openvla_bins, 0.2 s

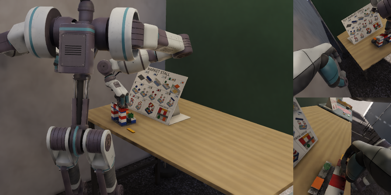R -134 61 2085, 10 91 40, 54 29 -79, 0, tips 24 49 131, 29 63 134, 9 55 83. L -509 -155 2290, 4 98 20, -83 15 -54, 23, tips 24 -28 133, 25 -88 135, 8 -55 93. Base. Camera 826, 0 -95 -32

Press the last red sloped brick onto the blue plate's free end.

128 133 130 128 128 128 0 128 125 130 127 131 130 128 128 127 128 128 128 128 128 128 50 128 128 128 128 128 128 128 128 128 128 128 128
